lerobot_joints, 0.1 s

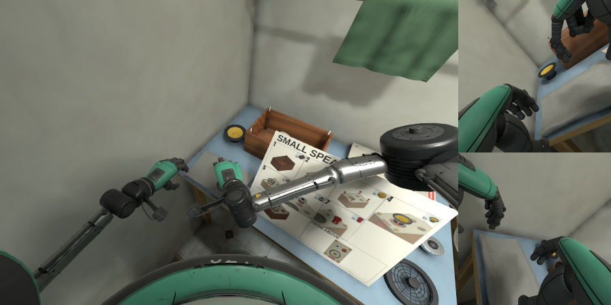R joints 71 27 -115 120 -3 -80 104, 375 17 118, 32 7 -95, 92 23 33, 60, tips 15 9 124, 24 84 125, 7 84 125, -10 40 66, -21 39 59. L joints -22 40 -12 120 31 -23 -2, 398 166 90, 37 -19 -91, -81 43 -41, 46, tips 15 -17 124, 21 -77 125, 4 -77 125, -12 -78 122, -28 -80 109. Torso joints 352. Base. Head 0 50. Camera 90 -11 625, 62 1 -79, 0 -100 -1
{"right_j1.pos": 70.7, "right_j2.pos": 26.9, "right_j3.pos": -115.5, "right_j4.pos": 120.1, "right_j5.pos": -2.8, "right_j6.pos": -80.3, "right_j7.pos": 104.2, "right_grip.pos": 62, "right_thumb_x.pos": 15.1, "right_thumb_y.pos": 9.2, "right_thumb_z.pos": 124.1, "right_index_x.pos": 23.5, "right_index_y.pos": 83.7, "right_index_z.pos": 125.1, "right_middle_x.pos": 6.6, "right_middle_y.pos": 84.2, "right_middle_z.pos": 125.1, "right_ring_x.pos": -9.9, "right_ring_y.pos": 40.0, "right_ring_z.pos": 66.1, "right_little_x.pos": -21.3, "right_little_y.pos": 39.4, "right_little_z.pos": 59.2, "left_j1.pos": -21.6, "left_j2.pos": 39.9, "left_j3.pos": -11.7, "left_j4.pos": 120.0, "left_j5.pos": 31.5, "left_j6.pos": -23.4, "left_j7.pos": -1.6, "left_grip.pos": 47, "left_thumb_x.pos": 15.1, "left_thumb_y.pos": -16.6, "left_thumb_z.pos": 124.3, "left_index_x.pos": 20.8, "left_index_y.pos": -76.9, "left_index_z.pos": 125.3, "left_middle_x.pos": 4.0, "left_middle_y.pos": -77.2, "left_middle_z.pos": 125.4, "left_ring_x.pos": -12.3, "left_ring_y.pos": -77.6, "left_ring_z.pos": 121.5, "left_little_x.pos": -27.6, "left_little_y.pos": -79.6, "left_little_z.pos": 109.1, "t1.pos": 352.2, "forward.pos": 0.0, "left.pos": 0.0, "turn_left.pos": 0.0, "pan.pos": -0.1, "tilt.pos": 50.0}

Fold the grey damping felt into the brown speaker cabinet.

{"right_j1.pos": 74.7, "right_j2.pos": 29.2, "right_j3.pos": -115.0, "right_j4.pos": 119.0, "right_j5.pos": 2.9, "right_j6.pos": -69.5, "right_j7.pos": 98.2, "right_grip.pos": 63, "right_thumb_x.pos": 15.2, "right_thumb_y.pos": 8.8, "right_thumb_z.pos": 124.1, "right_index_x.pos": 23.5, "right_index_y.pos": 83.4, "right_index_z.pos": 125.1, "right_middle_x.pos": 6.6, "right_middle_y.pos": 83.8, "right_middle_z.pos": 125.1, "right_ring_x.pos": -10.0, "right_ring_y.pos": 40.0, "right_ring_z.pos": 65.7, "right_little_x.pos": -21.1, "right_little_y.pos": 39.4, "right_little_z.pos": 59.2, "left_j1.pos": -24.1, "left_j2.pos": 38.6, "left_j3.pos": -10.2, "left_j4.pos": 121.2, "left_j5.pos": 29.6, "left_j6.pos": -23.4, "left_j7.pos": -1.2, "left_grip.pos": 47, "left_thumb_x.pos": 15.1, "left_thumb_y.pos": -16.5, "left_thumb_z.pos": 124.4, "left_index_x.pos": 21.0, "left_index_y.pos": -77.3, "left_index_z.pos": 125.5, "left_middle_x.pos": 4.1, "left_middle_y.pos": -77.4, "left_middle_z.pos": 125.3, "left_ring_x.pos": -12.3, "left_ring_y.pos": -77.1, "left_ring_z.pos": 121.2, "left_little_x.pos": -27.2, "left_little_y.pos": -79.4, "left_little_z.pos": 109.6, "t1.pos": 352.2, "forward.pos": -0.1, "left.pos": -0.1, "turn_left.pos": 0.0, "pan.pos": -0.1, "tilt.pos": 49.9}
